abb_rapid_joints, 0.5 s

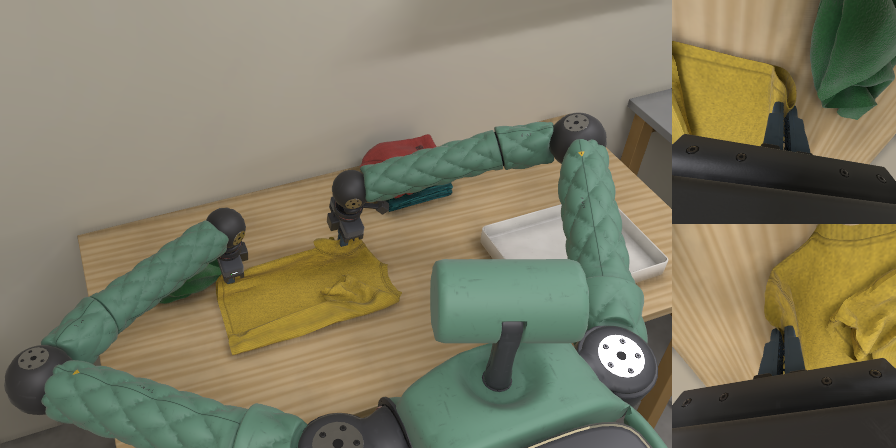R joints 102 30 -111 106 83 -69 -13, 785 -35 83, 23 1 -97, -97 0 -23, 4. L joints 88 54 -93 111 75 -79 -31, 775 261 72, 22 0 -98, 98 0 22, 4. Torso joints 589. Base. Camera -457 446 1389, 68 -25 -68, -36 -93 -1
T_ROB_R: MoveAbsJ [102.5,30.2,-110.7,105.6,83.0,-69.3,-13.1], vmax, fine, tool0;
T_ROB_R: g_MoveTo 4.0;
T_ROB_L: MoveAbsJ [87.6,53.9,-93.2,111.0,75.2,-78.8,-31.2], vmax, fine, tool0;
T_ROB_L: g_MoveTo 3.9;
Set_torso [589.2];
Set_base [0.0,0.0,0.0];

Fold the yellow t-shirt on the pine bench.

T_ROB_R: MoveAbsJ [103.3,31.6,-113.2,114.8,71.7,-68.2,-1.9], vmax, fine, tool0;
T_ROB_R: g_MoveTo 0.3;
T_ROB_L: MoveAbsJ [86.7,57.8,-94.9,119.7,65.6,-75.1,-24.2], vmax, fine, tool0;
T_ROB_L: g_MoveTo 0.0;
Set_torso [586.0];
